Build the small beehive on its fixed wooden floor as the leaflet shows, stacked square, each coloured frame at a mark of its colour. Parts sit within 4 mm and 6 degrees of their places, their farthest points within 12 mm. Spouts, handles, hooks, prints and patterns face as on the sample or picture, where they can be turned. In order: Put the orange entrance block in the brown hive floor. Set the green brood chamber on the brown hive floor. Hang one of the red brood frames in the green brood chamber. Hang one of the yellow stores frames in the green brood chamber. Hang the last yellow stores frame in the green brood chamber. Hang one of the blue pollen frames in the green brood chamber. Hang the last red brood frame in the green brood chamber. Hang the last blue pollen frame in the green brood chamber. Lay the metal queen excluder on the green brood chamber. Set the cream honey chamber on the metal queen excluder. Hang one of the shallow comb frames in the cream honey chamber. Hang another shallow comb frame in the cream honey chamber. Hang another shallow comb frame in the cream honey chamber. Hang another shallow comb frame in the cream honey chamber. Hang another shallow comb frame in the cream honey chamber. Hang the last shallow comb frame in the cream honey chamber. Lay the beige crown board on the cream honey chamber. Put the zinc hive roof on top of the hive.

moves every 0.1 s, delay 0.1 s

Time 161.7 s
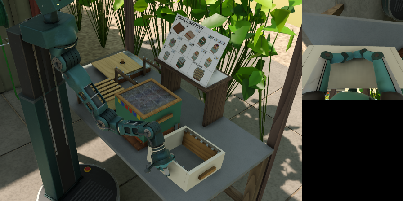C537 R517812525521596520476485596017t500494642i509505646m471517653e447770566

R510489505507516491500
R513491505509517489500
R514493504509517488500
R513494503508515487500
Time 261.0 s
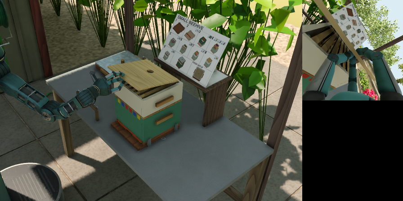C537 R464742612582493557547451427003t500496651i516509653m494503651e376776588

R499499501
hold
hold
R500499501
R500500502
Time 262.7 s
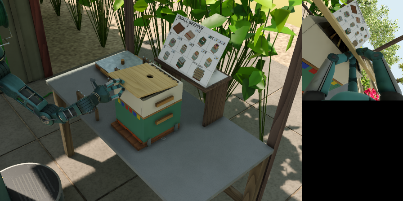C537 R463754612582493557547451426002t500496651i515509653m494503651e372782590

R499516499500500500500
R499512500
R499509500i461478465
R499506500
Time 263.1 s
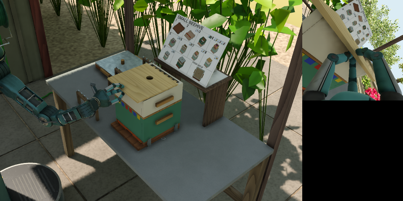C537 R463760612582493557547451426002t500495651i515509652m495503651e370786590

R500504500500500501500t500530477i462478466m535480465
Rt500520485i470482477m526485477
R500502500t500500496i487493492m505497494
Rt500486501i502501500m489506501
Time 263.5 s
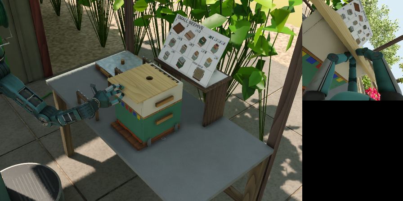C537 R462761612582493557547451426003t500495651i515509652m495503651e370786590

Rt500485502i504502500m487507502
Rt500487502m488507503
Ri502501500
Rt500498500
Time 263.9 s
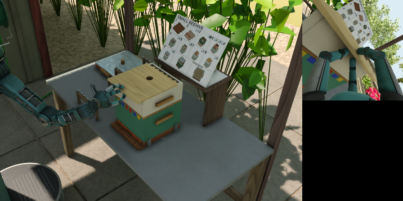C537 R462761612582493557547452426025t500480652i519511653m483510652e370786590

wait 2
Rt500494500i504502500m495503500
R499499499t500489500i509505500m490506500
R496498497t500489500
R492498494m493504500
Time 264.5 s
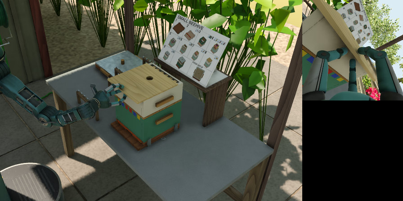C537 R462761612582493557547452426035t500474652i522513653m478513653e370786590

R489496490500499499500
R489494487501498497500
R491490487502497496500
R496488489503497495500
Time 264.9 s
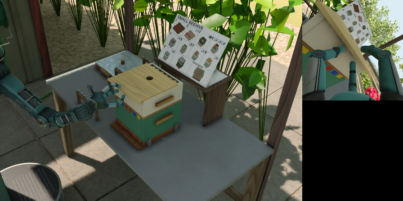C537 R458760608581492558547451427049t500467652i528516653m471517653e368787588

R501488494503497495500
R506491499503497495500
R509494504
R510497507
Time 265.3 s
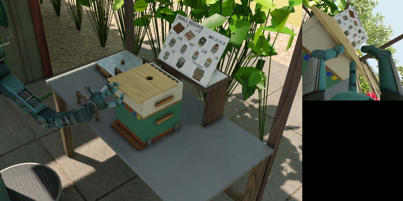C537 R458755605578484561547451427050t500467652i528516653m471517653e369784585

R511499509
R511500509
R510500509
R509500508
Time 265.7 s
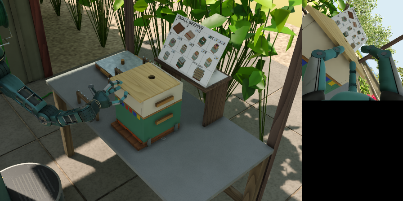C537 R462754608577483561547451427049t500467652i528516653m471517652e372781587

R508500506
R506500505
R504500503
R502500502
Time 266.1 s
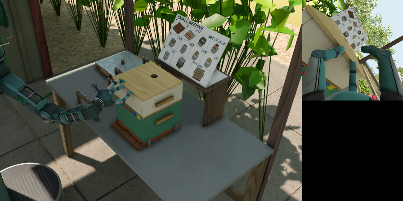C537 R466754611577483561547451427049t500467652i528516653m471517652e374779588

R501500501
hold
hold
R497497499
R493494498500500501500
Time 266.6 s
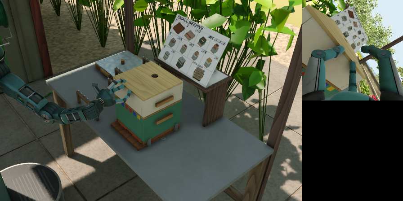C537 R466754611577483561547451427049t500467652i528516653m471517652e374779589

R488490503499501503500
R484487512497503505500t500503500i497498500m502499500
R481485526497506508500t500504499i494497498m505497499
R480485538497508511500t500515495i481489492m519489493
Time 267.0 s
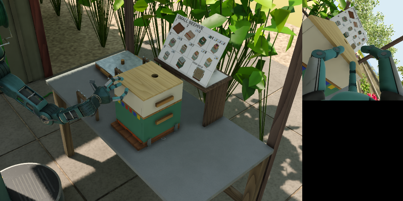C537 R462751613579487560548451427049t500467652i528516653m471516652e372782589

R479487547497509512500t500501500i498499500m501499500
R480490551496510513500t500510497i487493495m513493495
R480495553497511514500t500494503i508505504m492504503
R481499553498511515500
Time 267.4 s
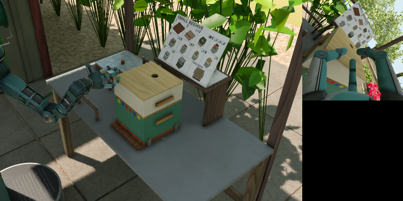C537 R454746630587504549545456423029t500475651i518511650m480511650e372787600

R482505552498511516500
R484510551498511517500
R484517551499511517500
R485522550499511518500
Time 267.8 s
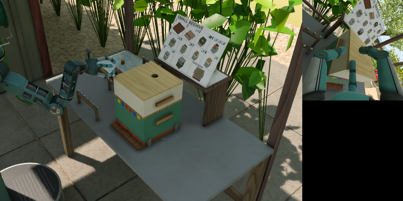C537 R447748651591525534541463417040t500471653i524514652m476514652e375787618

R485525548499510518500
R485527546499510518500
R485529546499510518500
R485530545499509518500
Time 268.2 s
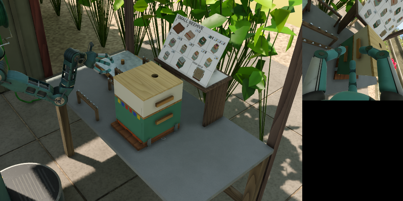C537 R441759671585548520537472411041t500471653i524514653m475514652e373787637

R484531544499508519500
R483532543499508519500
R482531542498508520500
R480532541498507520500
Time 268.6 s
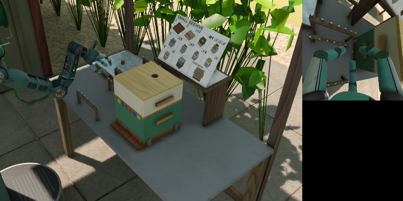C537 R434772689571569509531480407041t500471653i524514653m475514652e369786652

R479532540498506520500
R478533539499505520500
R478533538500505521500
R477534537501505521500
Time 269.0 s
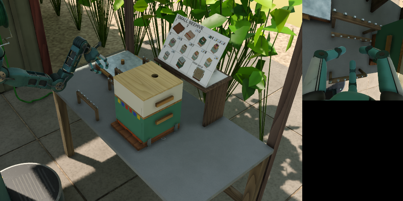C537 R425786706549587501527485405041t500471653i524514653m475514652e365782662

R476534536501505520500
R475533535502505519500
R477530531502504518500
R480526525502504515500
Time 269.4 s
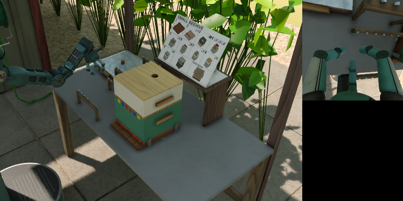C537 R414801721522598499523494403041t500471653i524514653m475514652e363778668

R485518517502503510500
R491511510502502507500
R496506505
hold
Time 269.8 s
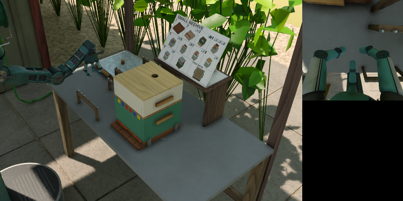C537 R407809729505600500519499402041t500471653i524514653m475514652e362776671

hold
hold
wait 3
R501500499
hold
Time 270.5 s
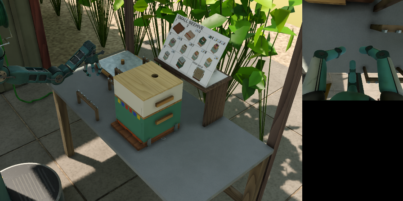C537 R407810729504600501519500402041t500471653i524514653m475514652e363776671

hold
hold
B503500501
B511500503
B522500506
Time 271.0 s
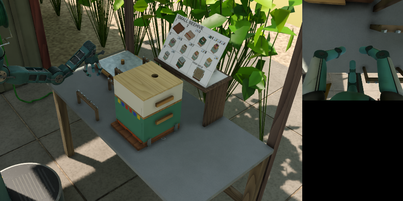C537 R408810729504600501519500402041t500471653i524514653m475514652e363776671

B535500510
B546501513
B555501516
B561501516
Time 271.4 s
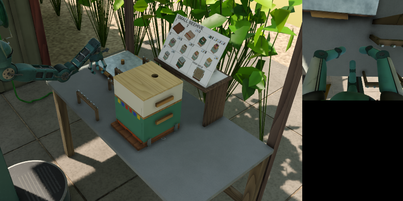C537 R416809739504600501521500402041t500471653i524514653m475514652e372777679

B566501516
B568501517
B569501517
B567501517
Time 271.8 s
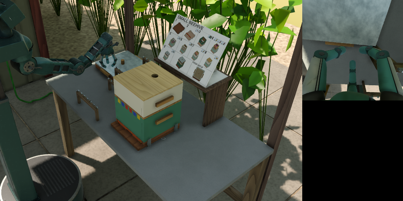C537 R431810760504600501525500403041t500471653i524514653m475514652e391776698

B562501516
B555501514
B547501511
B536501508
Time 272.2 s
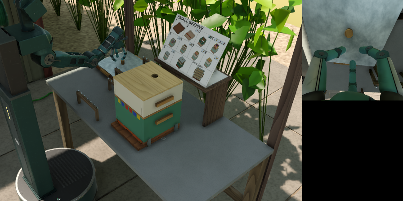C537 R446810781504600501530500405041t500471653i524514653m475514652e408776718

B524500505
B512500501
hold
hold
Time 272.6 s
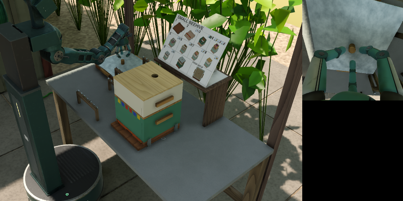C537 R452810791504600501532500405041t500471653i524514653m475514652e415776726

hold
hold
hold
hold
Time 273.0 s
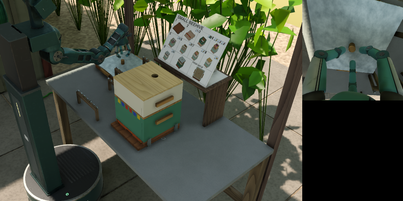C537 R452810790504600501532500405041t500471653i524514653m475514652e415776726

hold
R499503499500500501500
R499508500499500502500
R499515500499501502500
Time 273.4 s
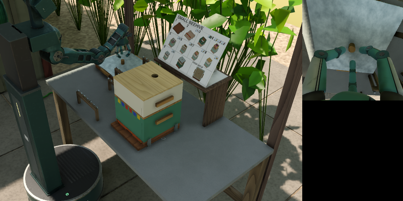C537 R452810790504600501532500405041t500471653i524514653m475514652e415777726

R499519500499501502500
R499522499
R500521499500500501500
R500519500
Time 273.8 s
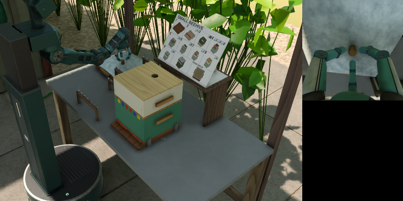C537 R451817790501600500531500405041t500471653i524514653m475514652e415778725

R500514500
R500508500
R500504500
R500502500
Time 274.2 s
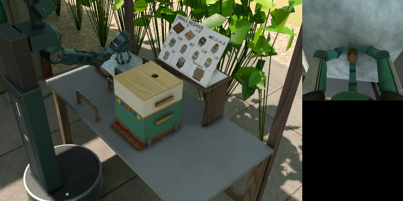C537 R451824790500600500531500405041t500471653i524514653m475514652e414780724

hold
Rt500503500i497499500m501499501
Rt500509500i493496500m506496501
Rt500512500i489494500m510494500
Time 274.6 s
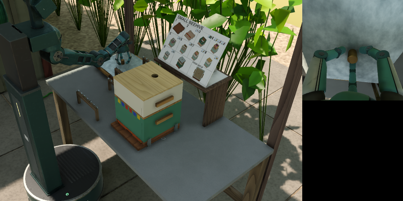C537 R451824790500600500531500405040t500471653i524514653m475514652e414780724

Rt500512500i489494500m511494500
Rt500504499i495497498m505497498
Rt500513493i483490490m517490490
Rt500525484i470483476m531482476
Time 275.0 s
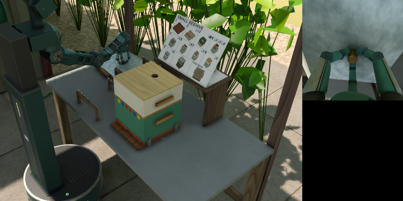C537 R451824790500600500531500405021t500482654i516509653m483510653e414780724

Rt500532478i463478466m538478467
Ri464479467m537479468
Ri464479468
Rt500530480
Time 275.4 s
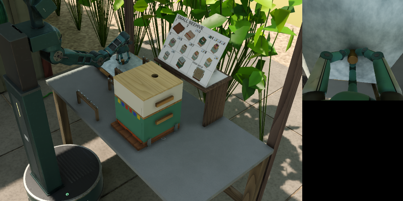C537 R451825790500600500531500405017t500484651i514508651m485509651e414780724

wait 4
R500497500
hold
hold
hold
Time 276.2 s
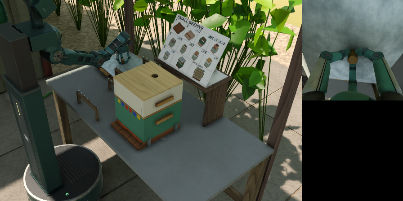C537 R451824790500600500531500405017t500484651i514508651m485509651e414780724

R499495500
R498491500
R496484501
R494477502
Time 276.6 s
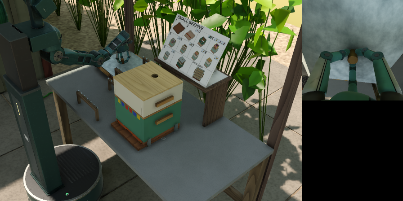C537 R451822790500600500531500405017t500484651i514508651m485509651e414780724

R493473503
R492474503
R493480503
R495485502
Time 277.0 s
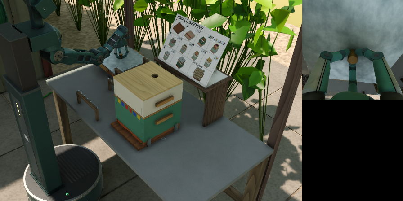C537 R448812791500600500531500405017t500484651i514508651m485509651e414778726

hold
R499496500
hold
hold
hold
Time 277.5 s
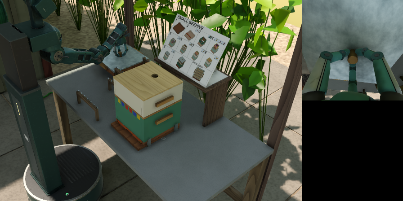C537 R447810792500600500531500405017t500484651i514508651m485509651e413776727

hold
R500500499
hold
hold
R500499500
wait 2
R500495500e500496500
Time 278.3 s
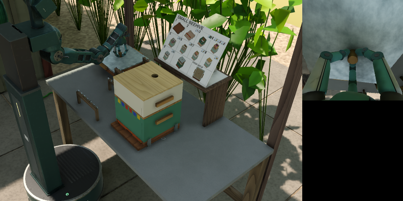C537 R447810792500600500531500405017t500484651i514508651m485509651e413777727

R500490500e500491500
R500483500e500484500
R499478499e500480500
R499473499e501476501
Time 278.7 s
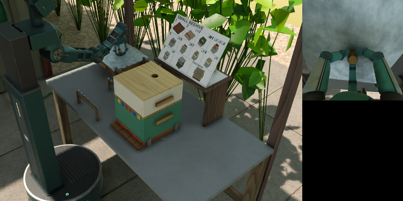C537 R447807792500600500531500405017t500484651i514508651m485509651e413773727

R499471499e501475501
R500472500e501475501
R500475500e501476501
R500478499e500478500
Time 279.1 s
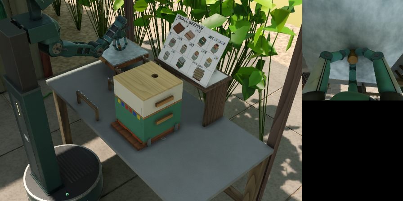C537 R447796792500600500531500405017t500484651i514508651m485509651e414764727

R500477499e500477500
R500476499e500476500
R500476500e500476500
R499475500e500476501
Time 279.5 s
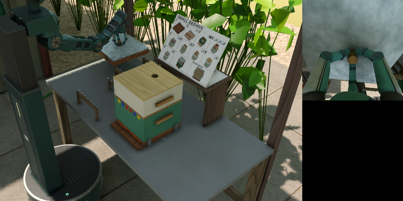C537 R447787792500600500531500405017t500484651i514508651m485509651e414754727

R499476500e500477501
R500477500e500477500
R500476499e501477500
R500477499e500477500
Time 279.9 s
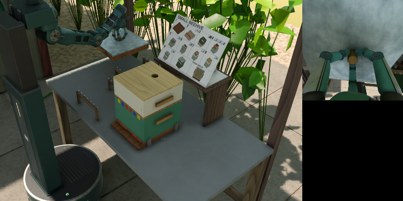C537 R447777792500600500531500405017t500484651i514508651m485509651e413745727

R500476499e500477500
R500478499e500477500
R500481500e500479499
R499487500e500485500
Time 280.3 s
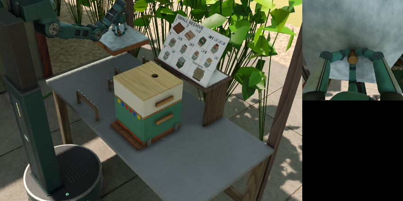C537 R447768792500600500531500405017t500484651i514508651m485509651e413735727

hold
hold
hold
hold
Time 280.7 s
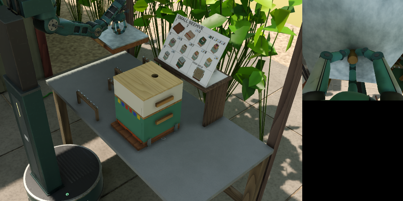C537 R447766792500600500531500405017t500484651i514508651m485509651e413732727

hold
B499500500
B491500500
B477500500
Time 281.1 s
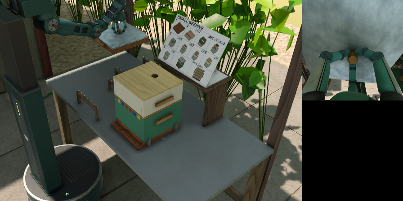C537 R447766792500600500531500405017t500484651i514508651m485509651e413732727

Ri465479469 B461500500
B450500500
B443500500
B442500500
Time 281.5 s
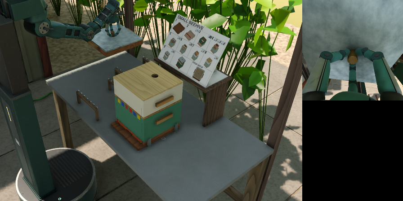C537 R434766781500600500531500405017t500484651i514508651m485509651e403732718

B448500500
B459500500
B474500500
hold
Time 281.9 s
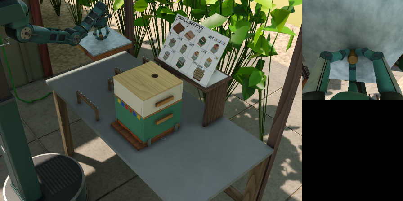C537 R418765767501600500531500405017t500484651i514508651m485509651e387732704

R503501502
hold
hold
hold
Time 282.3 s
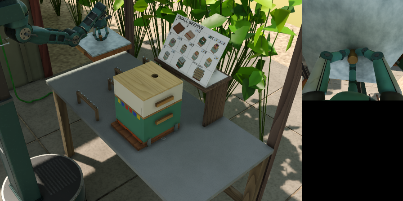C537 R419766767500600500531500405017t500484651i514508651m485509651e385732702

hold
hold
hold
hold
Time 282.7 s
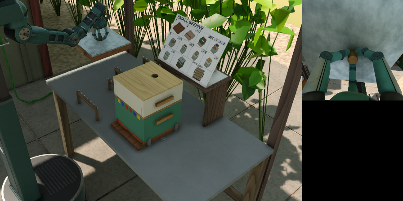C537 R418765767500600500531500405017t500484651i514508651m485509651e385732702

R504497496500501500500
R508492489499503500500
R515487480499506501500
R522482472498508501500
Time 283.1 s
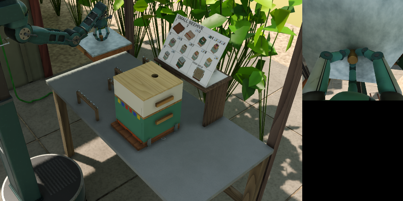C537 R420764764500600499528499404017t500484651i514508651m485509651e385732702

R528479464498511501500
R531477459497512501500
R532476456497513501500
R532475456497513501500
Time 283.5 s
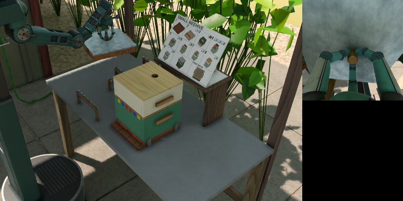C537 R432756749498600496513497401017t500484651i514508651m485509651e392731696

R531476455498513500500
R531477455498513500500
R531477454499513500500
R530477454499512500500
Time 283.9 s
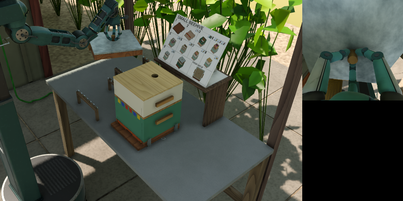C537 R445747731496600494494494400017t500484651i514508651m485509651e401728688

R529477453500512500500
R528479452500513500500
R528480451500513500500
R527482451501513500500
